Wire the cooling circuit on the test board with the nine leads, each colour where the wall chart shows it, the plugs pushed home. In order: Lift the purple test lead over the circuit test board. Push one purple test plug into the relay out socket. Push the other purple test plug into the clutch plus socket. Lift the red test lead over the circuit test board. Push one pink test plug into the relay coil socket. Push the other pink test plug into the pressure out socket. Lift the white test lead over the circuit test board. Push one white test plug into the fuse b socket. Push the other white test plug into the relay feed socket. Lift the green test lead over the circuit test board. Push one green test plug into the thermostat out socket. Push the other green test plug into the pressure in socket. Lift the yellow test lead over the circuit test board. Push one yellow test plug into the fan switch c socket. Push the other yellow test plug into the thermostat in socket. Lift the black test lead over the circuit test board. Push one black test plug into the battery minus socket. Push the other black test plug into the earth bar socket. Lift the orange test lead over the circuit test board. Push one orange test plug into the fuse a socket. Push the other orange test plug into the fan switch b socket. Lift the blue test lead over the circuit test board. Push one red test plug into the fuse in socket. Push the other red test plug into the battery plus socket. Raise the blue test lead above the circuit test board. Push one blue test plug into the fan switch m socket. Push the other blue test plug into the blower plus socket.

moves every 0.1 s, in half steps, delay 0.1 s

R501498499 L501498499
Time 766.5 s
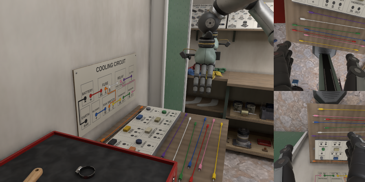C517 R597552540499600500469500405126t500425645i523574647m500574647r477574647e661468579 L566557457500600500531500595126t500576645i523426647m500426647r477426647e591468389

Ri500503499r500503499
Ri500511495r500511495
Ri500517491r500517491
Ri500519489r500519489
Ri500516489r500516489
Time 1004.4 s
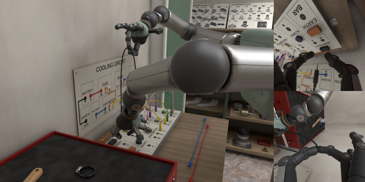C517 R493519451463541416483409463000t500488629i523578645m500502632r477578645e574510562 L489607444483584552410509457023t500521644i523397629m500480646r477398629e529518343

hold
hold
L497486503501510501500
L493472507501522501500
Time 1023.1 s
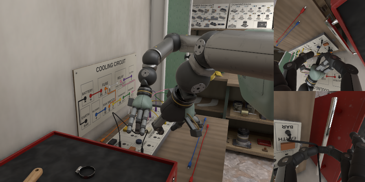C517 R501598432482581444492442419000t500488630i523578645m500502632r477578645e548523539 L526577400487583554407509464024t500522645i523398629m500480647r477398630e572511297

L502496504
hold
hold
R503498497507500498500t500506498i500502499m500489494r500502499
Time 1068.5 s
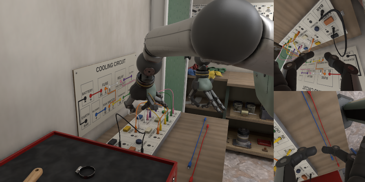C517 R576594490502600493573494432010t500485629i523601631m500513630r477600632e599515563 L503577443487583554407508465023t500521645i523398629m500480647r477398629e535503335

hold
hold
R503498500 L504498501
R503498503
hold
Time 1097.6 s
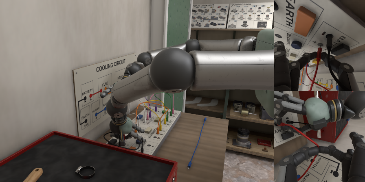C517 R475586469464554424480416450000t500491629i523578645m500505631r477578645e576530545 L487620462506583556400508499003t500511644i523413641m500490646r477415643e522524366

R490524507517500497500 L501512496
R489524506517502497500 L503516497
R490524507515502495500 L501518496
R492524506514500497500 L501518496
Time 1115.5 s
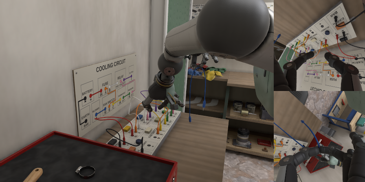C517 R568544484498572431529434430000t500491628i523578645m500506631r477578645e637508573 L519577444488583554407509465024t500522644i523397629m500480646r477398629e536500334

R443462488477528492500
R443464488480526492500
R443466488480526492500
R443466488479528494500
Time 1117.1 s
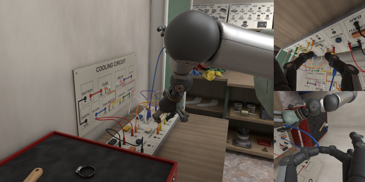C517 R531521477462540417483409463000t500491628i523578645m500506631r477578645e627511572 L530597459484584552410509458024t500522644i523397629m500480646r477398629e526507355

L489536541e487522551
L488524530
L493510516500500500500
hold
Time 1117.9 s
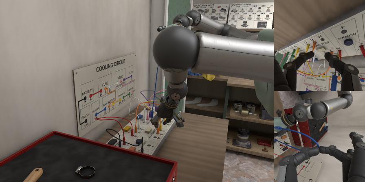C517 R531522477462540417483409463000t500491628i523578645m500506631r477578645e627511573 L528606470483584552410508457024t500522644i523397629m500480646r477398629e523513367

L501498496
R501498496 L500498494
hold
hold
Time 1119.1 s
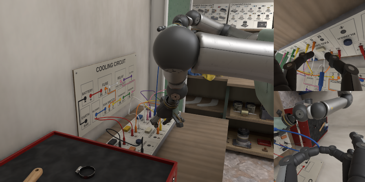C517 R531522477462540417483409463000t500491628i523578645m500506631r477578645e627511572 L528606469483584552410508457024t500522644i523397629m500480646r477398629e523513367

hold
hold
hold
hold
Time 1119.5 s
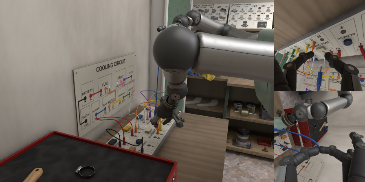C517 R531522477462540417483409463000t500491628i523578645m500506631r477578645e627511572 L528606469483584552410508457024t500522644i523397629m500480646r477398629e523513367

hold
hold
hold
hold
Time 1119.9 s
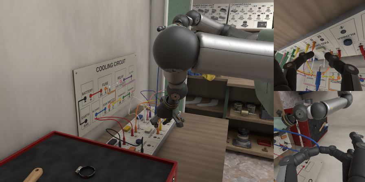C517 R531522477462540417483409463000t500491628i523578645m500506631r477578645e627511573 L528606469483584552410508457024t500522644i523397629m500480646r477398629e523513367

hold
hold
hold
hold
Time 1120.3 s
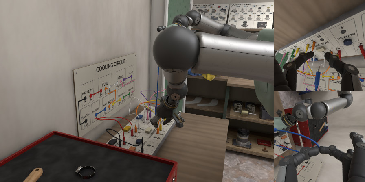C517 R531522477462540417483409463000t500491628i523578645m500506631r477578645e627511573 L528606469483584552410508457024t500522644i523397629m500480646r477398629e523513367

hold
hold
hold
L496492499500512500500
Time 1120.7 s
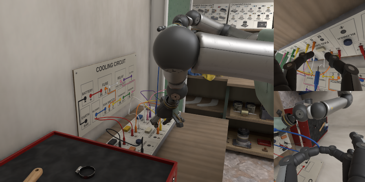C517 R531522477462540417483409463000t500491628i523578645m500506631r477578645e627511572 L528606469483584552410508457024t500522644i523397629m500480646r477398629e523513367

L492486500500524500500
L487482502501532501500
L487482502503534500500
L487482502500534500500
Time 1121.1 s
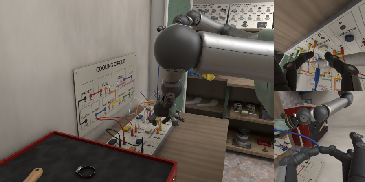C517 R531522477462540417483409463000t500491628i523578645m500506631r477578645e627511573 L526604470491584554405508471024t500522644i523397629m500480646r477398629e523512364

L489480503500536500500
L489480503500536500500
L489482503500534500500
L490482505500534500500e501484520
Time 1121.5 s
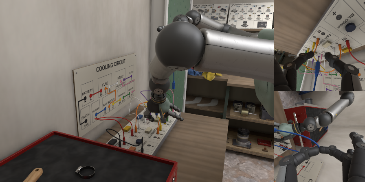C517 R531522477462540417483409463000t500491628i523578645m500506631r477578645e627511573 L523600471506584555400509498024t500522644i523397629m500480646r477398629e524511363

L490480507500534500500e501482525
R503498497 L492480512500532500500e500486533
L495478517500530500500e500486538
L502482521500518500500
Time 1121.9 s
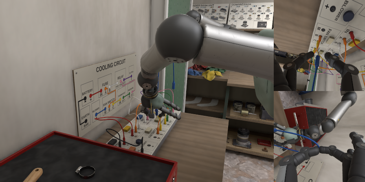C517 R531522477462541417483409463000t500491628i523578645m500506631r477578645e627511572 L521596473520584551403509523024t500522644i523397629m500480646r477398629e524507367

L508488524
L508492515
hold
hold
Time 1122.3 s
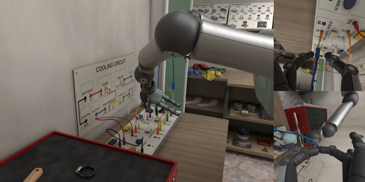C517 R531522477462540417483409463000t500491628i523578645m500506631r477578645e627511572 L522594478524584549405509531024t500522644i523397629m500480646r477398629e524505373

hold
L507498498t500498500m500503500
L510498498t500496500m500504500
L507500498m500504500
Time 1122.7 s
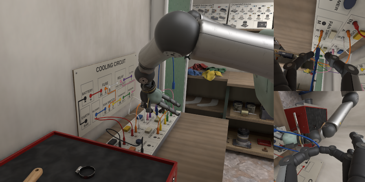C517 R531522477462540417483409463000t500491628i523578645m500506631r477578645e627511572 L522594478524584549405509531023t500521644i523397629m500480646r477398629e524505373

Lt500496500m500504500
L503500497t500496500m500504500
Lt500496500m500505500
L503500497t500496500m500505500
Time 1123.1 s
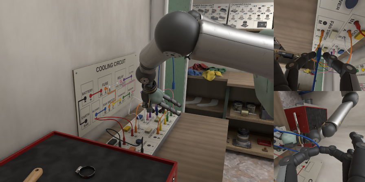C517 R531522477462540417483409463000t500491628i523578645m500506631r477578645e627511572 L523594478524584549405509531014t500517644i523397629m500485646r477398629e524506373

R503502497 L503502497t500496500m500505500
R503514497 L501510499500490500500t500496500m500505500
R500528497e499506501 L501520499503480500500t500493497i500502502m500513494r500502502
R499538499e500504500 L501530496503474500500t500484492i500506505m500527485r500506505
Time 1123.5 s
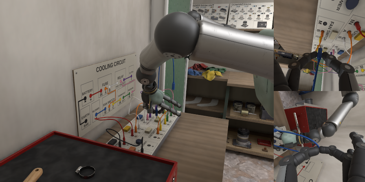C517 R531523477462540417483409463000t500491628i523578645m500506631r477578645e627512573 L523595478522584550404509528007t500514645i523397629m500489647r477398629e524506373

R500544497 L500536497501468501500t500476486m500536475
R500546497 L501540499501466501500t500477487i500506505m500534477r500506505
R499544499 L501540499503468500500t500477488i500506505m500535477r500506505
R499548499 L501548499501472499500t500477488i500506505r500507505e496530504
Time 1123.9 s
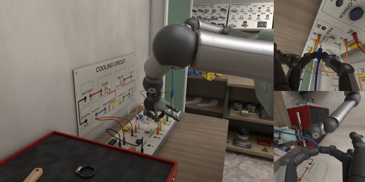C517 R531533477463541417483409463000t500491628i523578645m500506631r477578645e627514573 L523603478510583555401508506003t500512644i523403634m500491646r477403634e523513370

R501552499 L503552497500480500500i500507505r500507505e496532513
R503548497 L503546497501490501500
R503536497 L501536499501496501500r500505503
R503520497 L500520497i500502501
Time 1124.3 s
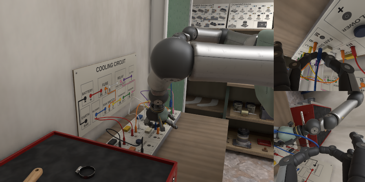C517 R530543477462540417483409463000t500491628i523578645m500506631r477578645e627517573 L523614478502583556401509491003t500512644i523410640m500491646r477411640e522520370

Li500502501
Li500503502r500503502
L503498497i500504502
L503500497
R500504497 L503504494i500501501r500500499
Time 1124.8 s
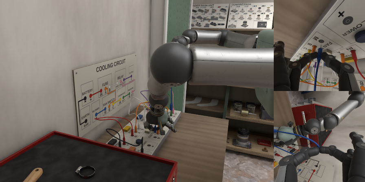C517 R530546477462540417483409463000t500491628i523578645m500506631r477578645e627518574 L523617478501582557401508490003t500512644i523414642m500491646r477416643e522522371

R500508497 L501508490499500499500i500502501r500499499
R503510497 L501508493i500501500r500500499
R503508497 L501508499i500499499r500503502
R503506497 L503506503i500501500r500504502
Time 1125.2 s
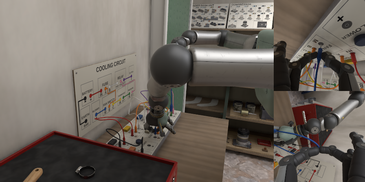C517 R530548477462541417483409463000t500491628i523578645m500506631r477578645e627519574 L523618477502583556401509490003t500512644i523418644m500491646r477416642e522523371

R503504497 L502506504
R503504497 L501504501
R501506499 L501504496i500503501r500502500
R501508496 L503508494
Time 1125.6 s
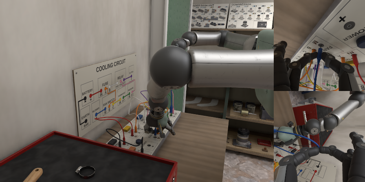C517 R530550477462541417483409463000t500491628i523578645m500506631r477578645e627520574 L523620478502583556401509490003t500512644i523419644m500491646r477420644e521524372

R501508496 L503512494i500503501r500502501
R501510496 L501514496
R501510499 L501518496
R501506499 L501518493500500500500
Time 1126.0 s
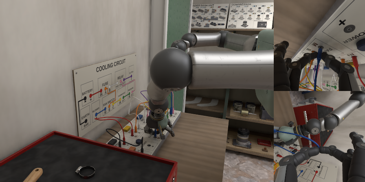C517 R530552477462541417483409463000t500491628i523578645m500506631r477578645e627520574 L523622477502583556401509490003t500512644i523422645m500491646r477422645e521525371

L501520493
L501524493
L503526491
L503520491
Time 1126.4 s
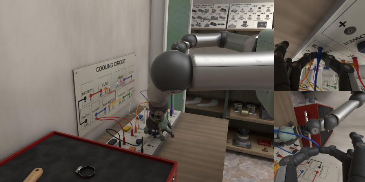C517 R531553477462540417483409463000t500491628i523578645m500506631r477578645e627521574 L523623478502582557401509490003t500511643i523422645m500490646r477423645e521527371

L503518491
L501510493
L503502494
L503498494
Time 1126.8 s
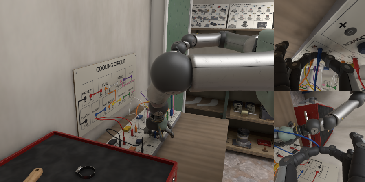C517 R531553477462541417483409463000t500491628i523578645m500506631r477578645e627521574 L523623478502582557401509490003t500511643i523422645m500490646r477423645e521527371

L503494494e502488504
L501496496e500492508
L501500496
hold
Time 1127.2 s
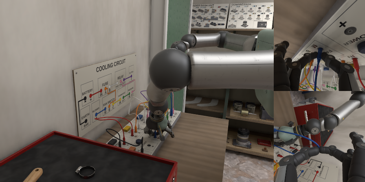C517 R530553477462541417483409463000t500491628i523578645m500506631r477578645e627521574 L523623478502583556401509490003t500512644i523422645m500491646r477423646e521525372

hold
hold
hold
Lt500487494m500521489
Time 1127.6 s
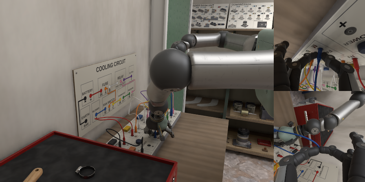C517 R530553477462541417483409463000t500491628i523578645m500506631r477578645e627520574 L523623478502583556401509490003t500512644i523422645m500491646r477423645e521526372

L500498494t500499499m500502499
L501498493t500501500m500499500
R500498497 L502498489
R496498499 L503490467500498500500t500501500
R494498500 L508478447500496500500m500500499
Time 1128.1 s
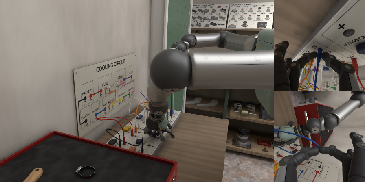C517 R530553477462541417483409463000t500491628i523578645m500506631r477578645e627520574 L523623476502583556401509490008t500514644i523422645m500488647r477423646e521525371

L532468440500486500500t500505500i500493497m500495500r500493496
L559464440499474499500t500508500i500484491m500491500r500486492
L573462448499468499500t500507501i500484490r500486492e507480466
R501498499 L575464458497468500500i500486490r500487491e504474490
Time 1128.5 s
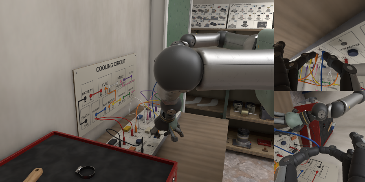C517 R529553477462541417483409463000t500491628i523578645m500506631r477578645e626520574 L531616463494583556403509476017t500518644i523412640m500483646r477414641e523522359

L562462476497470500500i500490493r500489492e499472516
L541460495500476500500i500492494r500491493e497466535
L517464514500486500500r500493495e497470538
L498474523i500498498e498482531
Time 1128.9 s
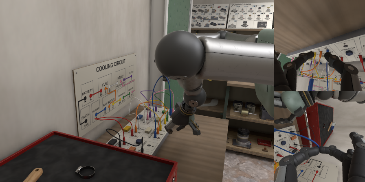C517 R529553477462541417483409463000t500491628i523578645m500506631r477578645e626520574 L542608459483583553410509457023t500521645i523399631m500480646r477401632e523515360

L493486516e499490516
Le500494506
L500498497
hold
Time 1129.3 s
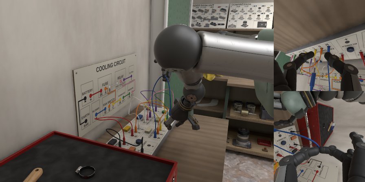C517 R529553477462541417483409463000t500491628i523578645m500506631r477578645e626520574 L541605463483583552410509456023t500521645i523398629m500480646r477398630e523512365

L501498499
hold
hold
hold
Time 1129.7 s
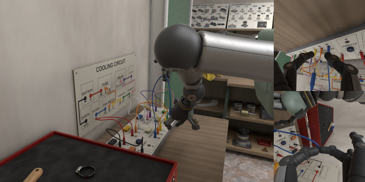C517 R529553477462541417483409463000t500491628i523578645m500506631r477578645e626520574 L541605463483583552410509456023t500521645i523398629m500480646r477398630e523512365

hold
hold
hold
hold
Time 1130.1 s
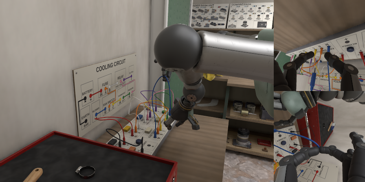C517 R529553477462541417483409463000t500491628i523578645m500506631r477578645e626520573 L541605463483583552410509456023t500521645i523398629m500480646r477398630e523512365

hold
hold
hold
hold
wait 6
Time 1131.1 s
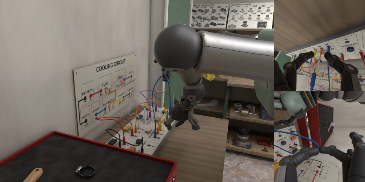C517 R529553477462541417483409463000t500491628i523578645m500506631r477578645e626520574 L541605463483583552410509456023t500521645i523398629m500480646r477398630e523512365

hold
hold
hold
hold
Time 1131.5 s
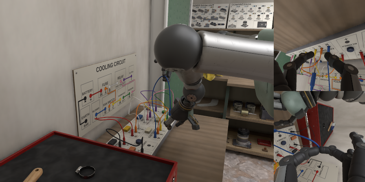C517 R529553477462541417483409463000t500491628i523578645m500506631r477578645e626520574 L541605463483583552410509456023t500521645i523398629m500480646r477398630e523512365

hold
hold
hold
hold
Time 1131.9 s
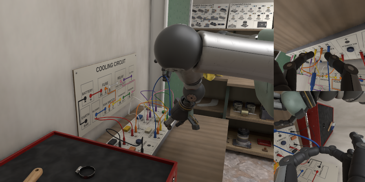C517 R529553477462541417483409463000t500491628i523578645m500506631r477578645e626520574 L541605463483583552410509456023t500521645i523398629m500480646r477398630e523512365

hold
hold
hold
hold
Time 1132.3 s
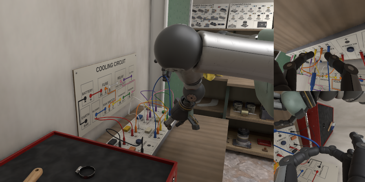C517 R529553477462541417483409463000t500491628i523578645m500506631r477578645e626520574 L541605463483583552410509456023t500521645i523398629m500480646r477398630e523512365

hold
L501494499
L500474508500498500500
L499454518
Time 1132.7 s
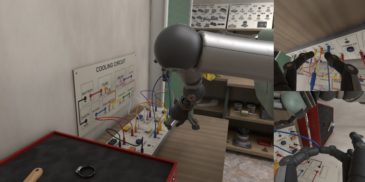C517 R529553477462541417483409463000t500491628i523578645m500506631r477578645e626520574 L541605463483583552410509456023t500521645i523398629m500480646r477398630e523512365

L498444526500496500500
L494446530500496500500
L490462531
L490478529
